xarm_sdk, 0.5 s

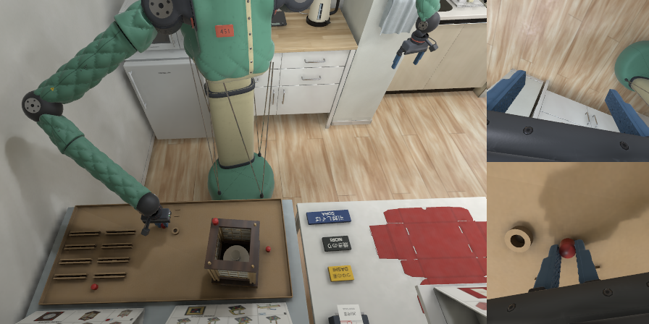R 553 -464 24, 0 0 -100, -22 -98 0, 21. L 149 848 316, 0 0 -100, 0 -100 0, 110. Base. Camera 1086 -187 1146, -56 11 -82, 24 97 -3
right.set_servo_cartesian([553.1, -464.4, 23.8, 179.8, 0.0, -12.7])
right.set_gripper_position(161)
left.set_servo_cartesian([149.0, 847.8, 316.3, 179.9, 0.1, 0.0])
left.set_gripper_position(850)
base.move(0.0, 0.0, 0.0)

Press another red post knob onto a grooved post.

right.set_servo_cartesian([562.4, -457.9, 58.4, 180.1, -0.3, -13.2])
right.set_gripper_position(4)
left.set_servo_cartesian([149.2, 847.5, 316.3, 179.9, 0.1, 0.0])
